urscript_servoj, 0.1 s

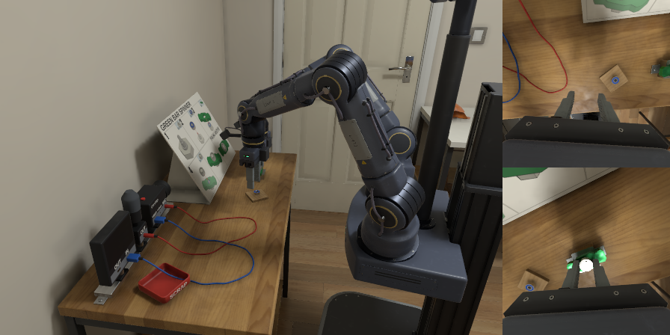R joints -6 41 12 85 -31 64 -142, 523 -118 47, 0 0 -100, -11 -99 0, 25. L joints -22 29 -3 94 -19 64 29, 463 105 103, 0 0 -100, 0 -100 0, 44. Torso joints 411. Base. Camera 118 1050 631, 32 -84 -43, -94 -34 -1
servoj([-0.1103, 0.7210, 0.2081, 1.4791, -0.5355, 1.1115, -2.4765]) # right
rq_move(198) # right
servoj([-0.3894, 0.5120, -0.0522, 1.6431, -0.3363, 1.1247, 0.5081]) # left
rq_move(153) # left
set_torso([0.411])
set_base([0.000, 0.000, 0.0000])

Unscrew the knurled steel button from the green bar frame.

servoj([-0.0615, 0.7286, 0.2794, 1.4800, -0.5833, 1.1283, -2.7699]) # right
rq_move(163) # right
set_base([0.000, 0.000, 0.0001])
